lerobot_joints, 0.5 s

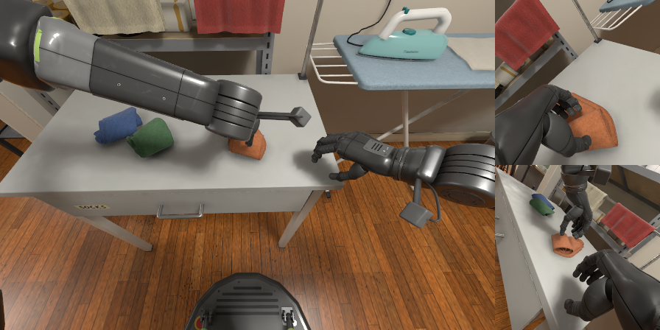R joints 126 84 -126 139 -117 23 -156, 409 -184 878, 28 28 -92, 65 65 39, 40, tips 15 19 125, 21 74 125, 4 75 125, -13 75 122, -27 77 109. L joints 125 16 -114 114 57 -69 104, 507 -9 891, 16 -2 -99, -98 9 -16, 45, tips 15 -17 125, 21 -77 126, 4 -76 126, -13 -77 121, -27 -79 109. Torso joints 182. Base. Head 0 46. Camera 153 -2 1252, 57 0 -82, 0 -100 0
{"right_j1.pos": 125.6, "right_j2.pos": 84.0, "right_j3.pos": -125.9, "right_j4.pos": 138.9, "right_j5.pos": -116.7, "right_j6.pos": 23.4, "right_j7.pos": -156.1, "right_grip.pos": 42, "right_thumb_x.pos": 14.8, "right_thumb_y.pos": 19.1, "right_thumb_z.pos": 124.5, "right_index_x.pos": 21.2, "right_index_y.pos": 74.4, "right_index_z.pos": 125.4, "right_middle_x.pos": 3.9, "right_middle_y.pos": 74.6, "right_middle_z.pos": 125.0, "right_ring_x.pos": -12.6, "right_ring_y.pos": 74.7, "right_ring_z.pos": 121.7, "right_little_x.pos": -27.4, "right_little_y.pos": 76.9, "right_little_z.pos": 109.5, "left_j1.pos": 125.3, "left_j2.pos": 16.5, "left_j3.pos": -114.2, "left_j4.pos": 114.2, "left_j5.pos": 57.5, "left_j6.pos": -69.0, "left_j7.pos": 104.1, "left_grip.pos": 46, "left_thumb_x.pos": 15.2, "left_thumb_y.pos": -17.0, "left_thumb_z.pos": 124.6, "left_index_x.pos": 21.1, "left_index_y.pos": -76.7, "left_index_z.pos": 125.5, "left_middle_x.pos": 3.7, "left_middle_y.pos": -76.3, "left_middle_z.pos": 125.6, "left_ring_x.pos": -12.9, "left_ring_y.pos": -77.0, "left_ring_z.pos": 121.4, "left_little_x.pos": -27.4, "left_little_y.pos": -78.9, "left_little_z.pos": 108.8, "t1.pos": 181.8, "forward.pos": 0.0, "left.pos": 0.0, "turn_left.pos": 0.0, "pan.pos": -0.1, "tilt.pos": 45.7}

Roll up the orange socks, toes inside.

{"right_j1.pos": 125.0, "right_j2.pos": 83.7, "right_j3.pos": -126.2, "right_j4.pos": 138.6, "right_j5.pos": -117.6, "right_j6.pos": 22.9, "right_j7.pos": -155.6, "right_grip.pos": 42, "right_thumb_x.pos": 14.6, "right_thumb_y.pos": 19.5, "right_thumb_z.pos": 124.0, "right_index_x.pos": 21.1, "right_index_y.pos": 74.7, "right_index_z.pos": 125.0, "right_middle_x.pos": 3.9, "right_middle_y.pos": 74.7, "right_middle_z.pos": 125.1, "right_ring_x.pos": -12.2, "right_ring_y.pos": 75.2, "right_ring_z.pos": 121.4, "right_little_x.pos": -27.0, "right_little_y.pos": 77.2, "right_little_z.pos": 109.4, "left_j1.pos": 123.7, "left_j2.pos": 19.0, "left_j3.pos": -116.7, "left_j4.pos": 121.7, "left_j5.pos": 45.2, "left_j6.pos": -67.5, "left_j7.pos": 106.7, "left_grip.pos": 46, "left_thumb_x.pos": 15.3, "left_thumb_y.pos": -16.7, "left_thumb_z.pos": 124.6, "left_index_x.pos": 21.0, "left_index_y.pos": -76.8, "left_index_z.pos": 125.5, "left_middle_x.pos": 3.7, "left_middle_y.pos": -76.4, "left_middle_z.pos": 125.6, "left_ring_x.pos": -12.8, "left_ring_y.pos": -77.1, "left_ring_z.pos": 121.4, "left_little_x.pos": -27.3, "left_little_y.pos": -79.1, "left_little_z.pos": 108.8, "t1.pos": 184.2, "forward.pos": 0.0, "left.pos": 0.0, "turn_left.pos": 0.0, "pan.pos": -0.1, "tilt.pos": 45.7}
